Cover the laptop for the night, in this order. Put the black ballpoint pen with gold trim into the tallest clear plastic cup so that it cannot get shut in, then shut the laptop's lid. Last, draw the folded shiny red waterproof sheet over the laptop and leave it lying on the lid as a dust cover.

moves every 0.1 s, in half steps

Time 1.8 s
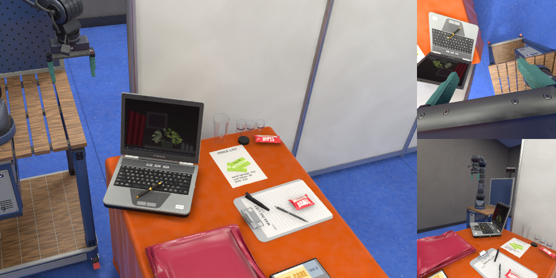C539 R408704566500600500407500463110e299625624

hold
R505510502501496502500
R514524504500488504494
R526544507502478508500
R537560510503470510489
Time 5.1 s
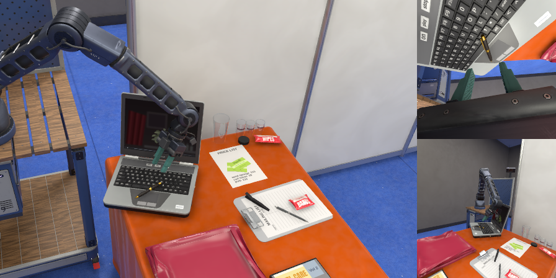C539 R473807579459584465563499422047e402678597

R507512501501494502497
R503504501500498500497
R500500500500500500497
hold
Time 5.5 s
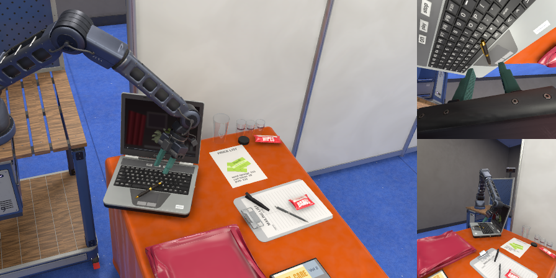C539 R475810579459584464566500425044e403680597

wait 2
R495512496
R494526492500500500494
R487544489
R485556485500500500497
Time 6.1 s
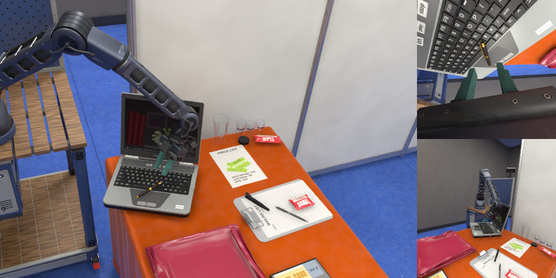C539 R474812579459584464566500425038e403681596

R484564486
R484566486
R487560489
R491552491
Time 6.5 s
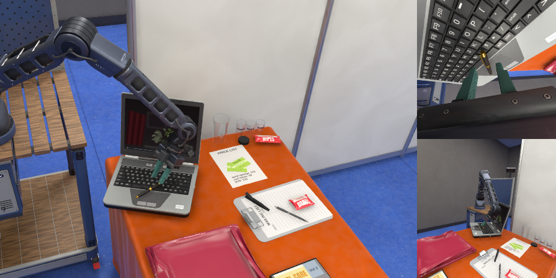C539 R472822576459584464566500425035e406685595

R494542494
R498530496
hold
R500508500
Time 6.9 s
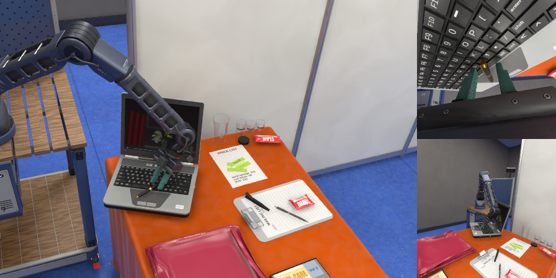C539 R471828575459584464566500425035e408688594

hold
R500502500500500500465
R500500500
hold
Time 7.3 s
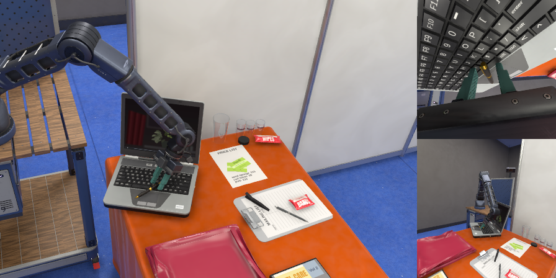C539 R471828575459584464566500425035e408689594

hold
hold
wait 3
R500482500
R501464502
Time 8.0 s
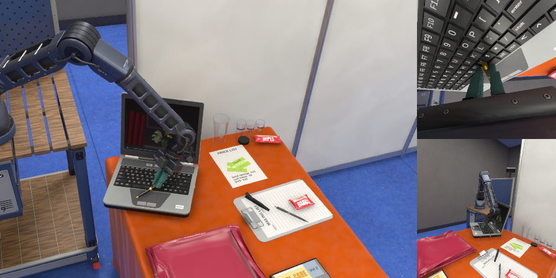C539 R471828575459584464566500425013e408688594

R505442504501500497500
R514428509502502495500
R530414514501506488500
R547406520502512483500
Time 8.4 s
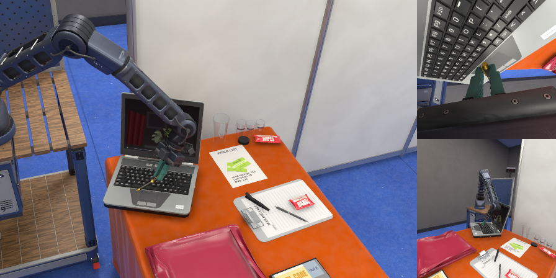C539 R473817577461585465565498424013e404683595

R570400531504516478500
R590400538507520471500
R607402543509524466500
R617404547509526461500
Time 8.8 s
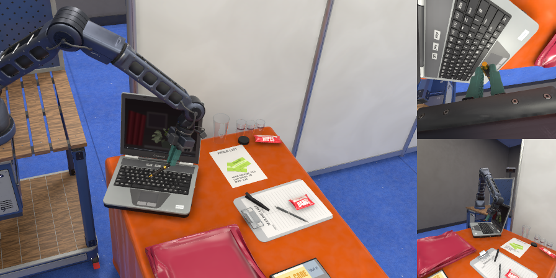C539 R487802582471591472556492417013e401677597

R623406548508528460500
R626404551507528458500
R625404549507528458500
R625404549509528457500
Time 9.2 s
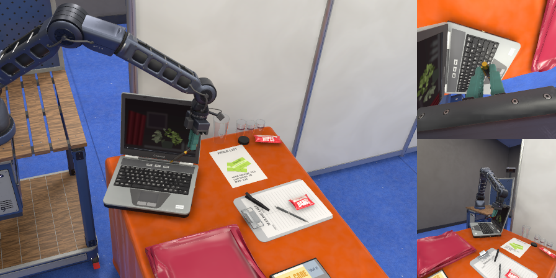C539 R504789589486596477542485411013e400676599

R625404549510528459500
R623408553510528459500
R614418562510528459500
R602430573509528457500
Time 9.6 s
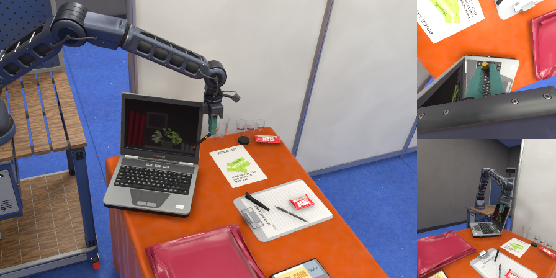C539 R524774598506598484523483404013e401677603

R583450589509530457500
R566468608509528457500
R544490626508528460500
R529506641508528460500
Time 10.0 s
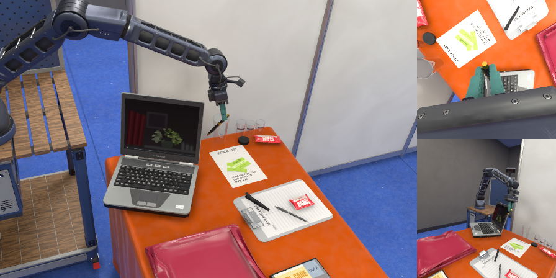C539 R535769614526596485504484401013e401674611

R520518650510528459500
R515522653510528459500
R513524656510528459500
R512524655508528460500
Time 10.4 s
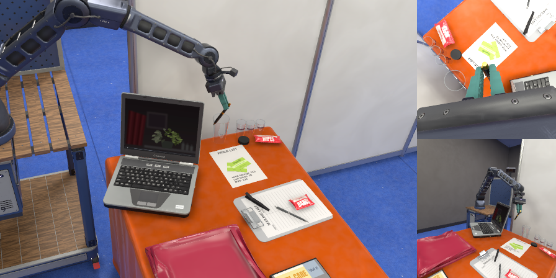C539 R537773637543589485486490402013e398670626

R510520647509526461500
R508518631508524464500
R507514612506520469500
R506512592505516475500
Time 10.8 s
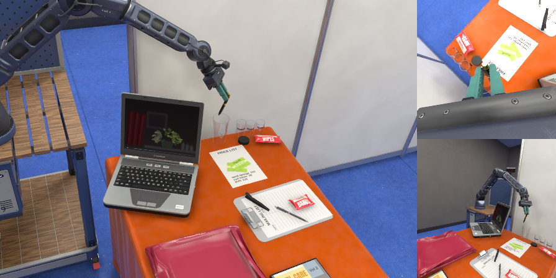C539 R538775655556581482474497404013e396670647

R503506562502512483500
R502504533
hold
hold
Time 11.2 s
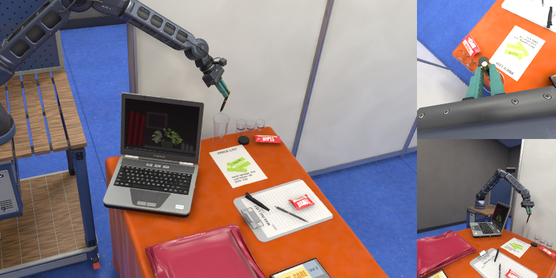C539 R539776663561577480468500405013e394672657

hold
hold
R500518500
R497536499
R497562499
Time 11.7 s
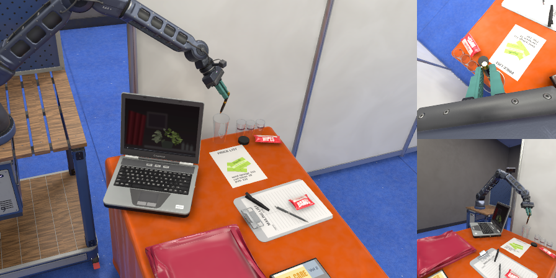C539 R539779663560577480468500405013e395672657

R496578500
R496592502
R496600502
R496602500
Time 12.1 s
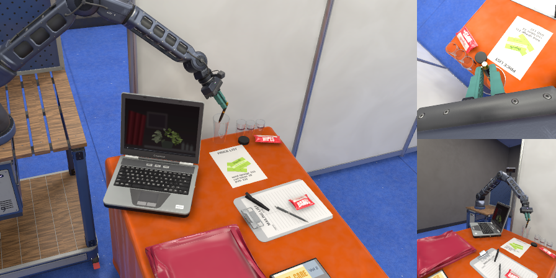C539 R538791663560577480468500405013e398678662

R496596502
R497584499
R496570502
R496554502
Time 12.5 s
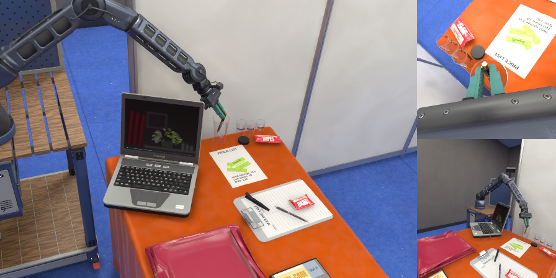C539 R538806663561577480468500405013e402685667

R496540502
hold
R500510500500500500510
R500504500500500500507
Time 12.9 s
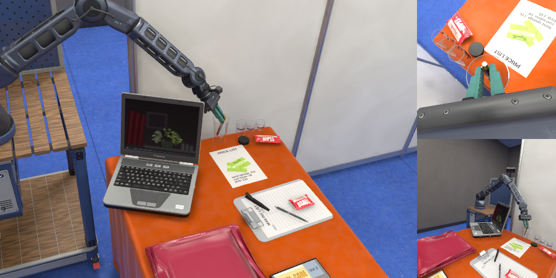C539 R538810664561577480468500405013e403688669

hold
hold
hold
hold
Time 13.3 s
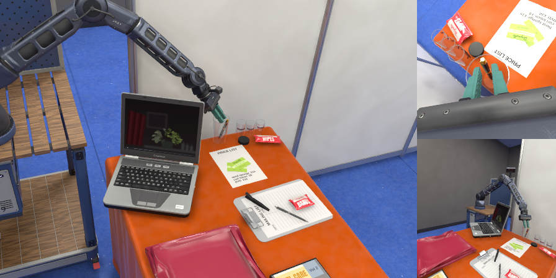C539 R538810664561577480469500405020e403688669

hold
hold
hold
R496486500
R492470502
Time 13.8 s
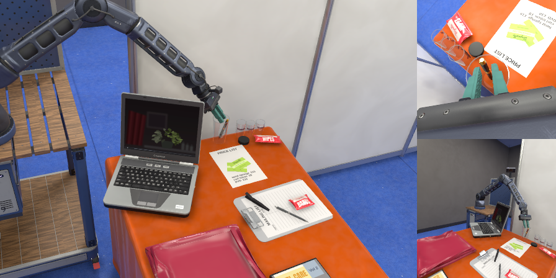C539 R538810664561577480468500405020e403688669

R483450502501500502500
R473436501503498505497
R459422495503498510500
R442414488504496516500
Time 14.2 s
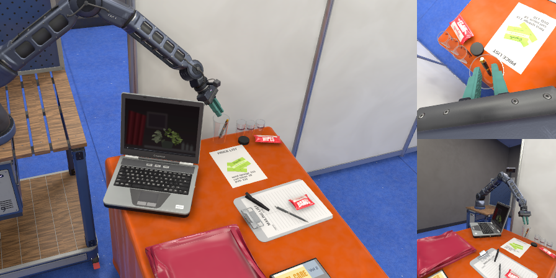C539 R533800663559579481469500405020e399681665

R423408479506494524500
R407408470508490532491
R392410462509488538500
R380412457509486543500
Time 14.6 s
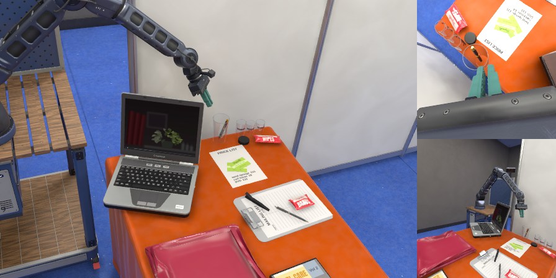C539 R519786659547587486473499404006e392666648

R372420455510486545500
R366428451511486546493
R359442448511486546500
R356454445511486546500
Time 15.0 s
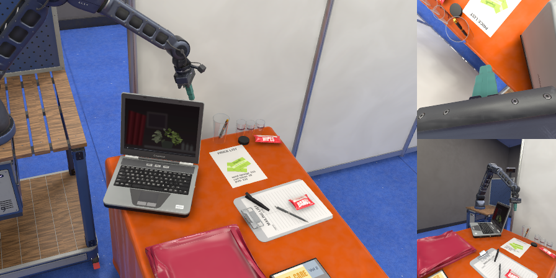C539 R499775651526596493481498402000e382655630

R361468447510486545500
R370478451510488540500
R387486458507490535500
R407490465506492528500
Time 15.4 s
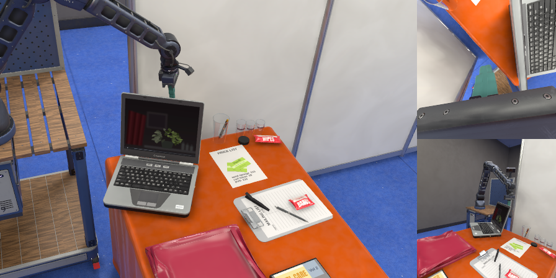C539 R480772644507600499487500401000e373648620

R438494476504496520500
hold
hold
hold
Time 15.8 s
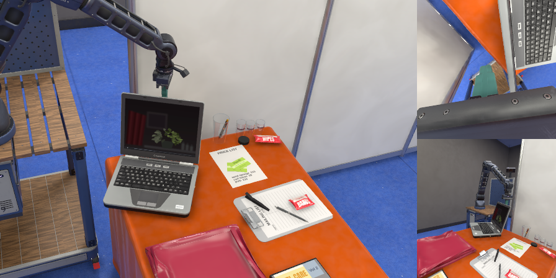C539 R474771642500600500489500401000e370647617

hold
hold
R498500488
R498498474
R495498457
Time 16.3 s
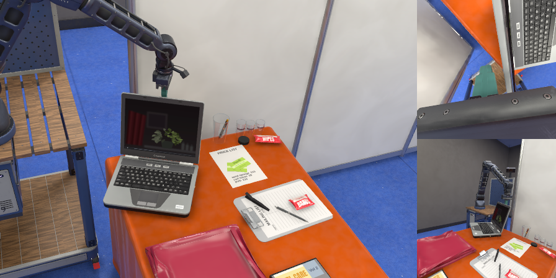C539 R474771640500600500488500401000e370647617

R493496445500498500500
R492496434
R490494421
R492496404
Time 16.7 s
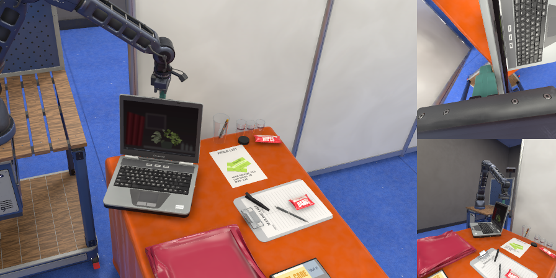C539 R473770632500600500489500401000e368646614

R489498397
R488502387
R487504382
R487510378
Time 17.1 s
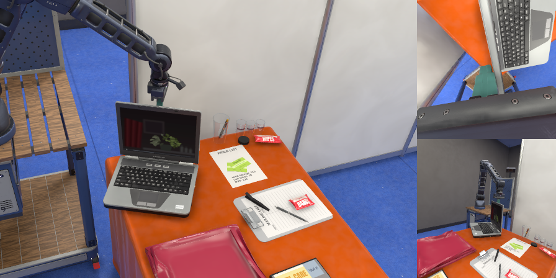C539 R471769617500600500490500401000e365645609

R486518376
R487528378
R488536379
R487544382
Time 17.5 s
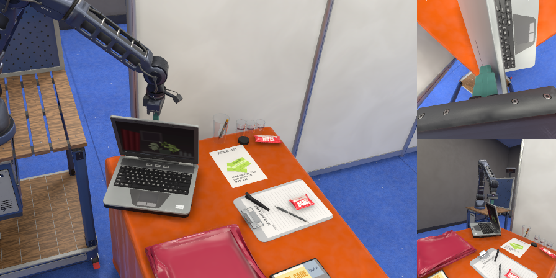C539 R469772598500600501490501401000e364645602

R489554386
R489562390
R490570395
R491576401
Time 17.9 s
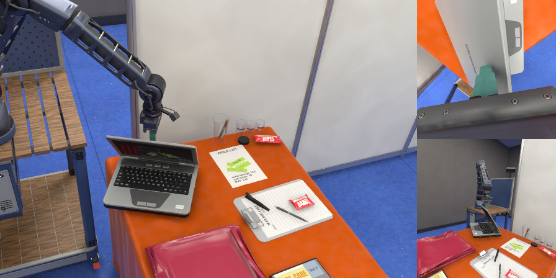C539 R467781582500600501489501401000e366648594

R489582406
R490590413
R492596421
R493602427
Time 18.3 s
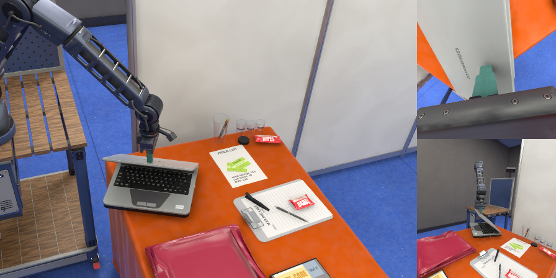C539 R466793569500600501489501401000e371653587

R493604436
R493602445
R496600454
R496592463
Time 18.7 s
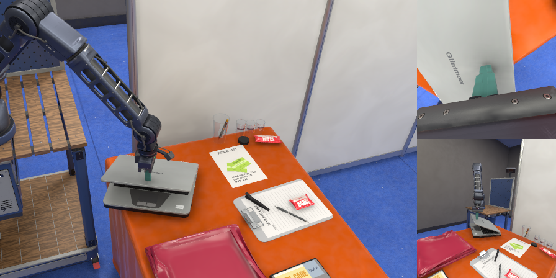C539 R465808561500600501490501401000e377661580

R496586471
R497580477
R497574481
R497566486
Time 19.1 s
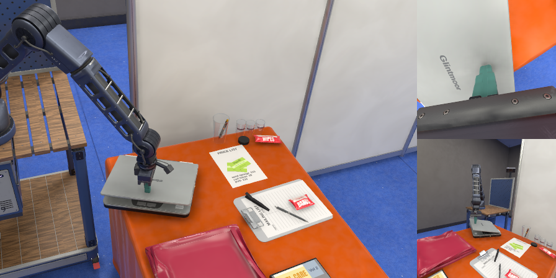C539 R465818558500600501490501401000e382667576

R498554488
R498542492
R498530492
R497522495
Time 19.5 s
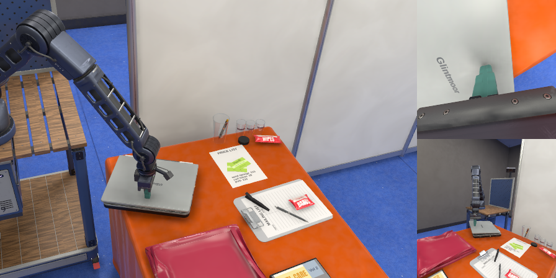C539 R465825557500600501490501401000e385671574

R498518496
R498516496
R498516496
R498514496
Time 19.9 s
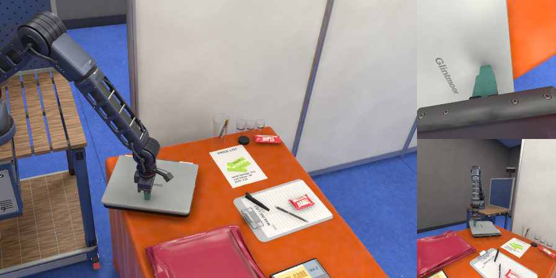C539 R465827557500600501490501401000e386672574

R499514498
R499514498
R499514498
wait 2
R505492493498498501500
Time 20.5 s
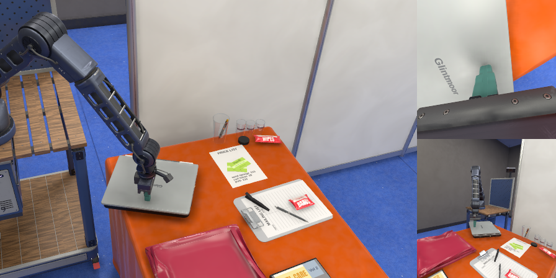C539 R465828557500600501490501401000e387672573

R513474486498496501510
R527456474496492500509
R540442465496486500524
R558440451496480500500
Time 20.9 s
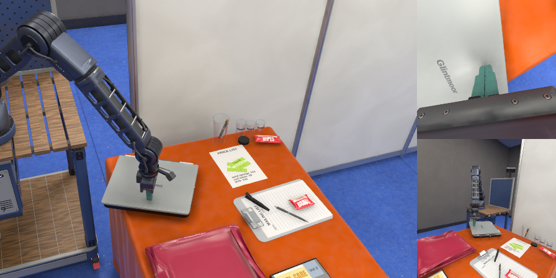C539 R467824554500600500492500400000e386671574

R571442438495476498535
R587450425495470498500
R596462416493466499540
R602478410493464499525
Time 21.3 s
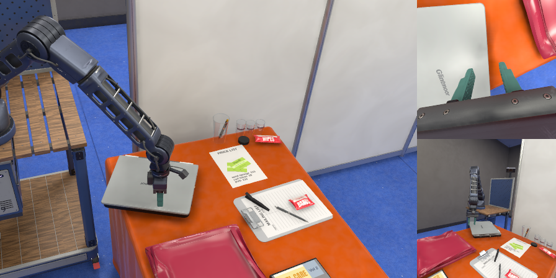C539 R478816545501600497505497400046e387675569

R603494407491464500515
R603510407492466498500
R601522413492468498500
R593534419494472497500
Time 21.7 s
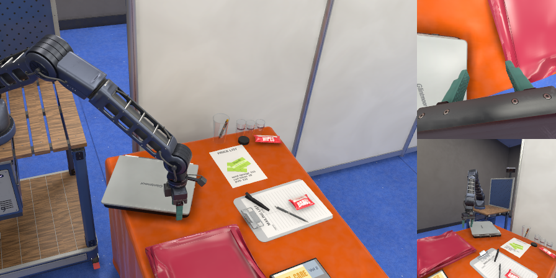C539 R495815529502600493526493404069e394688563

R582540427495476498500
R568540439495480498500
R553536451495484498500
R538526469
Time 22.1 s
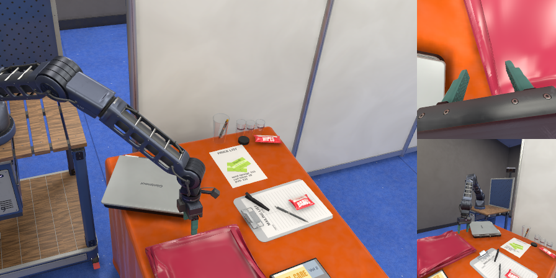C539 R507821519503600491537490408069e400702558

hold
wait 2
R500498500500500500500
hold
hold
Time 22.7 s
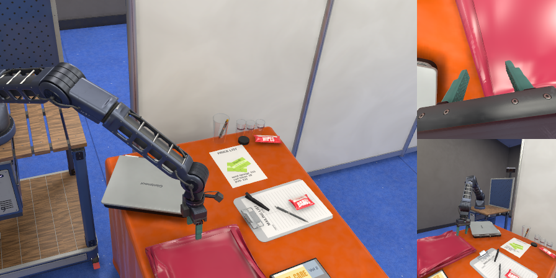C539 R509823517504599490539489409069e402706558

R501512502
R499528503
R500546504
R498558505
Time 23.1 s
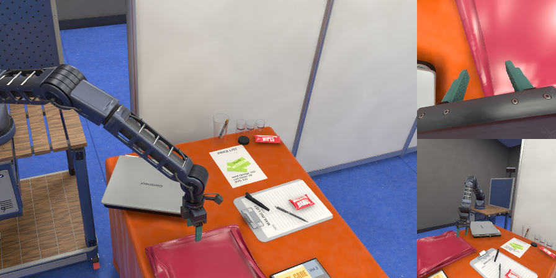C539 R509827518504599490539489409069e402707558

R498560505502500499500
R498558505
R499546503
R499536503
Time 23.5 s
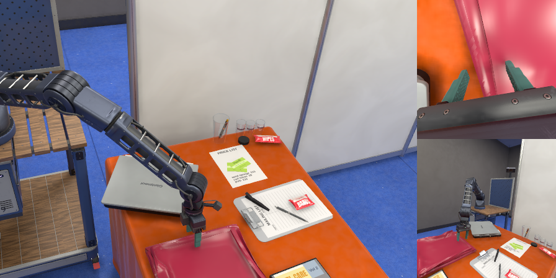C539 R509835518504599491539490408069e404712557

R500522500
hold
hold
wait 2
R500502500
